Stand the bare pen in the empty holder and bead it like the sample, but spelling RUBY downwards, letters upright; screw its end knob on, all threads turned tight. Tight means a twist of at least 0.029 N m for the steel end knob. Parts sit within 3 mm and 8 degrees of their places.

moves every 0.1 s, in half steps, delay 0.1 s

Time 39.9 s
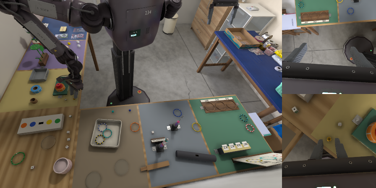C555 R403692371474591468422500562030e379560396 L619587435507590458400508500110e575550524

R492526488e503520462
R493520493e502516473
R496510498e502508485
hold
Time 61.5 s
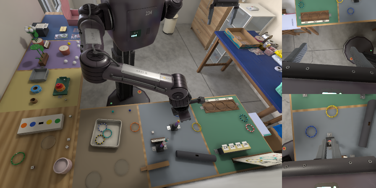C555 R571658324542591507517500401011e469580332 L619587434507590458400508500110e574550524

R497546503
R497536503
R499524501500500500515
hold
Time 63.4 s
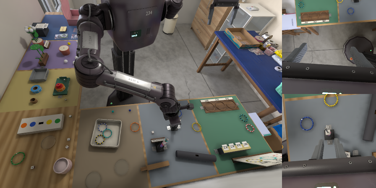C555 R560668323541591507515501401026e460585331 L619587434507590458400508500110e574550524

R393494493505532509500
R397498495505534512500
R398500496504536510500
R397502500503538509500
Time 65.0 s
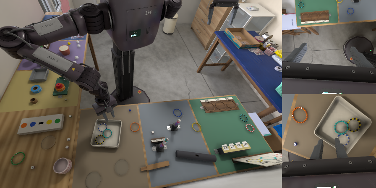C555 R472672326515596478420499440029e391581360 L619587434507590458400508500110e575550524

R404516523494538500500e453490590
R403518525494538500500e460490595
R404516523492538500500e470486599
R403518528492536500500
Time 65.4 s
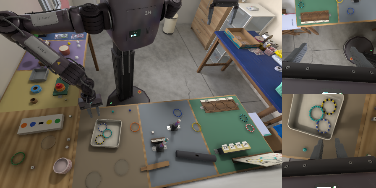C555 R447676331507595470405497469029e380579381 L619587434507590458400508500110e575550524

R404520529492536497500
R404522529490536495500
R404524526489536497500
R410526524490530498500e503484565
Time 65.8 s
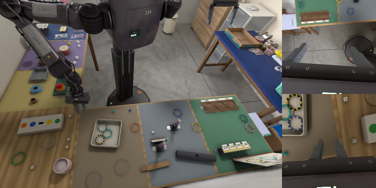C555 R426681337499593463400498498029e376573402 L619587434507590458400508500110e575550524

R420528520493520498500e504490548
R440528512496512498500e502496523
R462524506e500500506
R483514499
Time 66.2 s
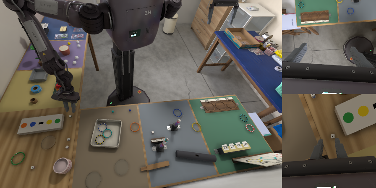C555 R408687341494591459401500515029e377570412 L618587435507590458400508500110e575550524

hold
hold
hold
R501498501
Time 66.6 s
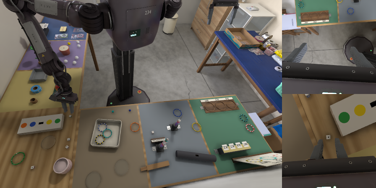C555 R406689341494591459401500515029e377571412 L618587434507590458400508500110e575550524

hold
R501500501
R503500503
hold
hold
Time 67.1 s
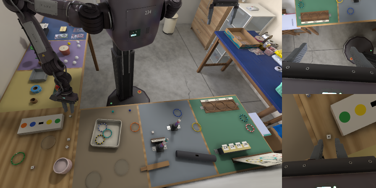C555 R406689341494591459401500515029e377571412 L618587434507590458400508500110e575550524

hold
R499508493
R498520486
R498528483
R496530484
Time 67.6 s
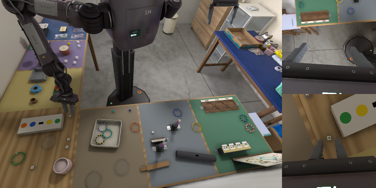C555 R406691340494591459401500515029e376572409 L619587435507590458400508500110e575550524

R496526484e500506453
R499520490e502502458
R502510496e501500477
R500502500
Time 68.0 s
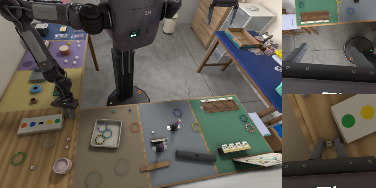C555 R406697336494591459401500515029e376574400 L618587434507590458400508500110e575550524

hold
R500498503500500500471
hold
hold
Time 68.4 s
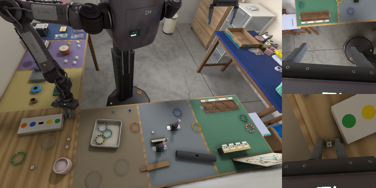C555 R406697336494591459401500515029e376574399 L618587434507590458400508500110e575550524

hold
hold
hold
hold
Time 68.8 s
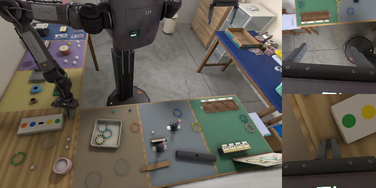C555 R406697336494591459401500515012e376574400 L618587434507590458400508500110e575550524

R500500500
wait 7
R503478500
R510454499
R534442496504492502500
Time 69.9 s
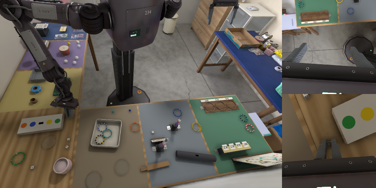C555 R406694336494591459401500515011e376573401 L618587434507590458400508500110e575550524

R564436490506482503500e501496510
R583442486508474503500e501504486
R590454485510468505500e500514456
R597462484510464505500e504520439
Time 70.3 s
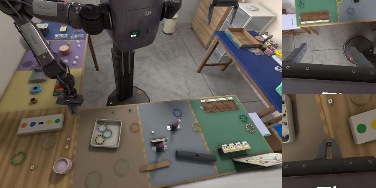C555 R418682334497592462400498503011e376571403 L618587435507590458400508500110e575550524

R598466485510462502500
R598470488510464502500
R599472489507464502500
R599474489506462500500
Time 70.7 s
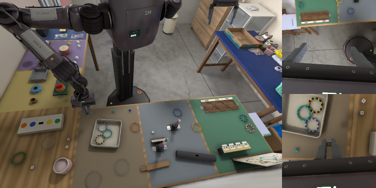C555 R443674331505595470404496471011e378576387 L619587434507590458400508500110e575550524

R599474489506462500500
R598474491506462500500
R601476491506462500500
R602476492504462499500
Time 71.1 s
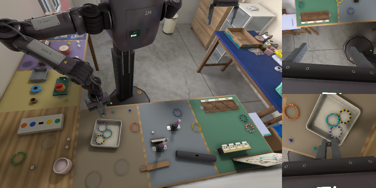C555 R465668328513596477417498444011e386580367 L619587434507590458400508500110e575550524

R601476494503464497500
R599478492502464496500e565500432
R601480494502462496500
R601478494502462496500
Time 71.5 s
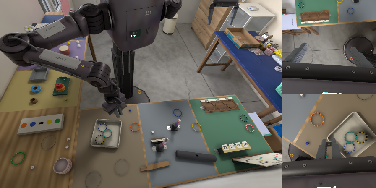C555 R488663326520597484436500423011e401582350 L619587434507590458400508500110e575550524

R601478494503462494500
R601478494502462493500
R601480497499464493500
R599480498497464491500
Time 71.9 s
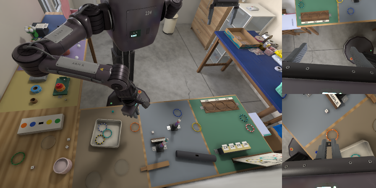C555 R511659325527596492462504408011e417582338 L619587434507590458400508500110e575550524

R601480497497462491500e577488472
R601480497497464491500e580488477 Le504502499
R601480497496464490500
R600480499496464490500
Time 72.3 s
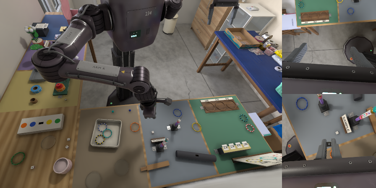C555 R534655324534594500489504401011e435580332 L619587434507590458400508500110e575550524

R598482499496466490500
R593482501496472490500
R585484500496480493500
R562486499499490496500
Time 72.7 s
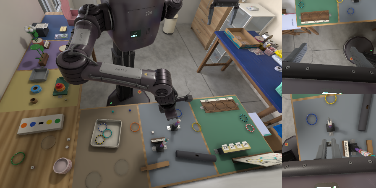C555 R556651324540592506514501401011e453579330 L619587434507590458400508500110e575550524

R540492501500496497500
R517496501
R503496500
hold
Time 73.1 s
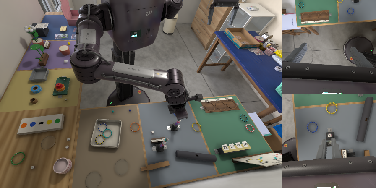C555 R564650324541591507517500401011e463579331 L619587434507590458400508500110e575550524

hold
hold
hold
hold
